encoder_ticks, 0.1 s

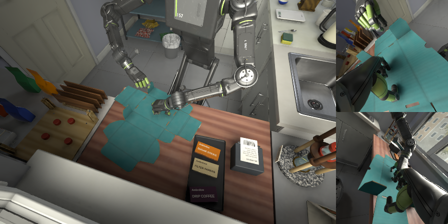R joints 45 56 -76 106 101 -32 -55, 384 -110 72, 6 26 -96, 19 94 27, 29, tips 16 16 107, 16 78 108, 6 44 74, -10 40 66, -22 39 60. L joints 54 31 -85 82 87 -42 -46, 442 42 0, 2 -1 -100, -9 100 -1, 30, tips 16 -16 107, 16 -77 107, 6 -44 74, -10 -40 66, -21 -39 60. Torso joints 458. Base. Camera 851 352 770, -47 -30 -83, -53 85 -1
2555,2681,1186,3254,3197,1687,1425,29,16,16,107,16,78,108,6,44,74,-10,40,66,-22,39,60,2657,2398,1084,2978,3040,1573,1523,30,16,-16,107,16,-77,107,6,-44,74,-10,-40,66,-21,-39,60,458,0,0,2048

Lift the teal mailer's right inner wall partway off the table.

2532,2723,1231,3211,3280,1641,1330,29,16,16,107,16,78,108,6,43,75,-10,40,67,-21,40,59,2639,2391,1089,2954,3063,1580,1482,32,15,-13,109,16,-77,108,5,-44,74,-10,-41,67,-21,-39,60,458,0,0,2048
